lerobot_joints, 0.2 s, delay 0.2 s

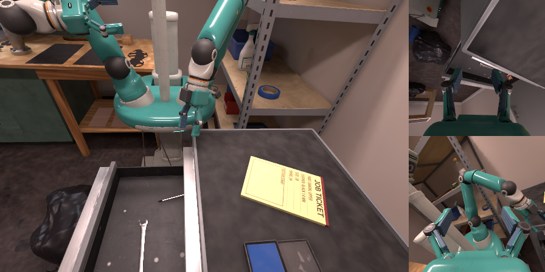R joints 4 0 113 68 100 96, 317 -80 536, -24 97 6, 85 24 -48, 96. L joints -19 12 121 -26 34 157, 452 105 246, 31 -18 -93, 82 55 17, 62. Torso joints 528. Camera 945 82 638, -75 12 -65, 9 99 7
{"right_j1.pos": 3.8, "right_j2.pos": 0.1, "right_j3.pos": 112.5, "right_j4.pos": 68.0, "right_j5.pos": 100.0, "right_j6.pos": 96.3, "right_grip.pos": 100, "left_j1.pos": -18.7, "left_j2.pos": 12.4, "left_j3.pos": 121.5, "left_j4.pos": -25.7, "left_j5.pos": 34.1, "left_j6.pos": 157.3, "left_grip.pos": 64, "t1.pos": 527.7}

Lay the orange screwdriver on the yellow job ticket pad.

{"right_j1.pos": 3.9, "right_j2.pos": 0.2, "right_j3.pos": 112.5, "right_j4.pos": 68.0, "right_j5.pos": 100.0, "right_j6.pos": 96.3, "right_grip.pos": 100, "left_j1.pos": -25.1, "left_j2.pos": 22.5, "left_j3.pos": 112.8, "left_j4.pos": -32.5, "left_j5.pos": 41.0, "left_j6.pos": 153.2, "left_grip.pos": 64, "t1.pos": 527.7}
